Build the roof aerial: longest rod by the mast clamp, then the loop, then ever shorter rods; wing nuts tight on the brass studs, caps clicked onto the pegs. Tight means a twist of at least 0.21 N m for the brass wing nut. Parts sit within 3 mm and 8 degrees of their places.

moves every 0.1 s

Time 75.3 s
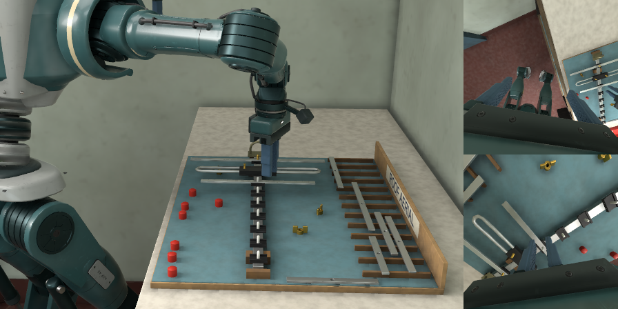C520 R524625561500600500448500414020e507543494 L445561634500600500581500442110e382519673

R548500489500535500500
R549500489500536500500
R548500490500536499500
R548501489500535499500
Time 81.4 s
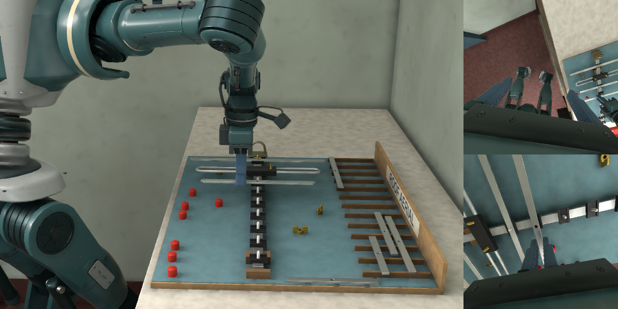C520 R507627551500600500494500400011e501534487 L445561634500600500581500442110e382520673

R501506500
R501508500
R500509500
R499508499
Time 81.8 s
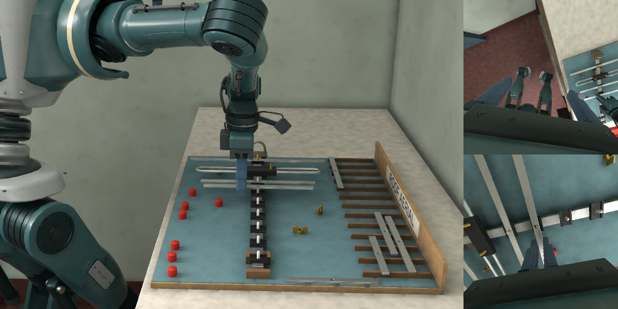C520 R507630551500600500494500400011e502536488 L445561634500600500581500442110e382520673

R500507499
R500505500
R500504501
hold
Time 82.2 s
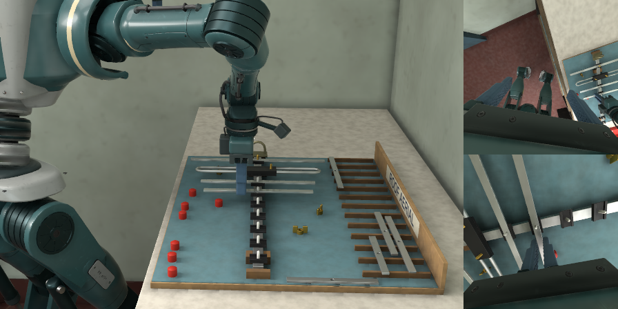C520 R507632551501600500493500400011e503536489 L445561634500600500581500442110e382520673

hold
hold
hold
hold
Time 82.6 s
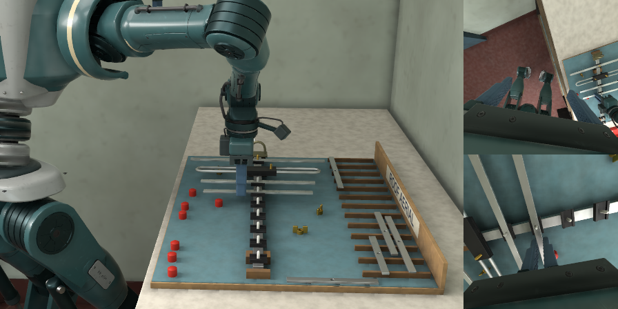C520 R507633551500600500494500400011e503537489 L445561634500600500581500442110e382520673

R500500500500500500510
R500500500500500500509
hold
hold
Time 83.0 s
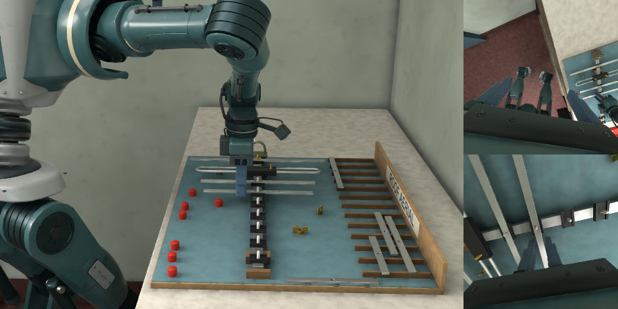C520 R507633551500600500494500400020e503537489 L445561634500600500581500442110e382520673

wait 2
R500497500
R501494499
R504489496500498500500
R509487492500494500500
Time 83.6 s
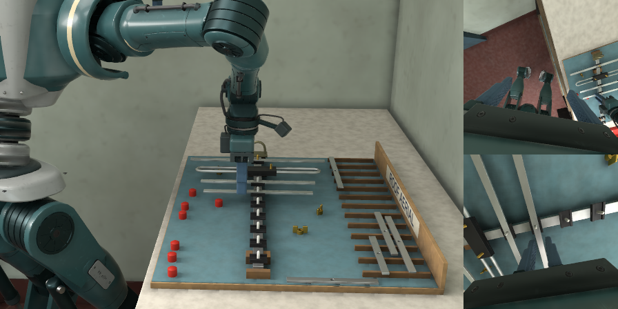C520 R507631551500600500494500400020e502535488 L445561634500600500581500442110e382520673

R517486485500489500500
R525488477500484500500
R532492469500478500500
R537496464500474500500e485488491
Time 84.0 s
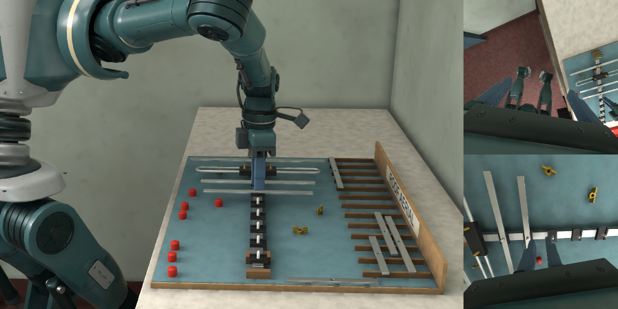C520 R517625542500600500517500401020e495528484 L445561634500600500581500442110e382520673

R540499462500473500500e489494493
R540500462500473500500e492497494
R540500462500472500500e496500497
R540500462500472500500e499503498
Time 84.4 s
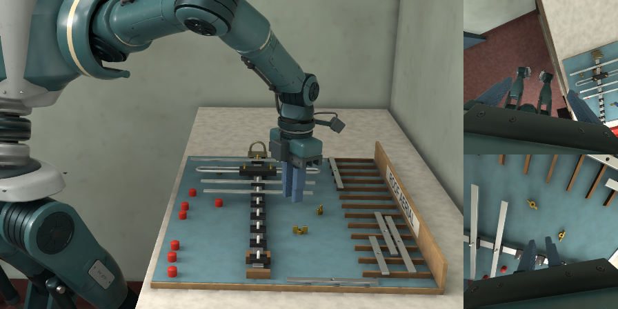C520 R531625528500600500548500412020e492526482 L445561634500600500581500442110e382520673

R540501461500472500500e501508498
R540501462500472499500
R540501462500472499500
R540500462499472500500
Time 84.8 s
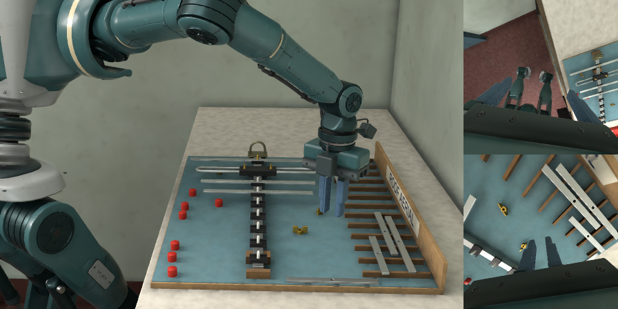C520 R550625510500600501581501441020e493530482 L445561634500600500581500442110e382519673

R540500463499472500500
R540501463500473500500
R538503464500475499500
R535504467500479499500
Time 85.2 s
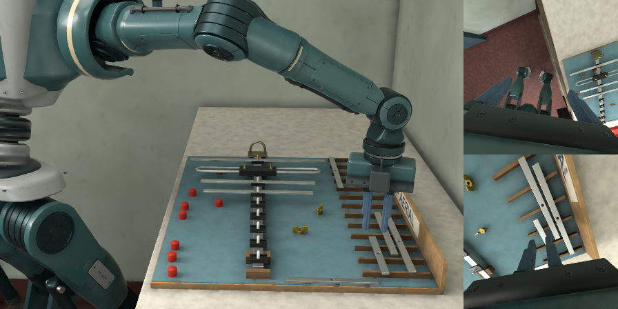C520 R566625494499600501597501475020e500537486 L445561634500600500581500442110e382519673

R528506473499484499500
R521507480499489500500
R513506488499493500500
R507504494
